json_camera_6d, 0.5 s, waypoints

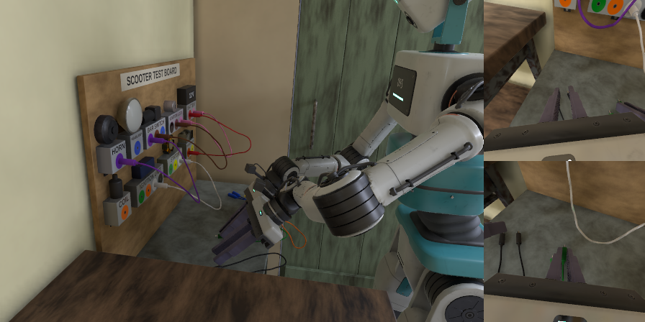R -50 211 1062, -68 73 11, -13 -26 96, 12. L -57 232 892, -77 62 17, -19 -47 86, 22. Base. Camera 1320, 3 -94 -33
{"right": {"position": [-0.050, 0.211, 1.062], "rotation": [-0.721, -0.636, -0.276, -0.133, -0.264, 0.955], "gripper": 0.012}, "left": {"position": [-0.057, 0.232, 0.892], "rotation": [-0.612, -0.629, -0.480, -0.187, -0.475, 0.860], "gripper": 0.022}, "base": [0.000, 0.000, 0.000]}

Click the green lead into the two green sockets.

{"right": {"position": [-0.038, 0.168, 1.133], "rotation": [-0.754, -0.657, -0.007, -0.133, 0.142, 0.981], "gripper": 0.000}, "left": {"position": [-0.026, 0.213, 1.026], "rotation": [-0.717, -0.649, -0.254, -0.041, -0.324, 0.945], "gripper": 0.030}, "base": [0.000, 0.000, 0.000]}
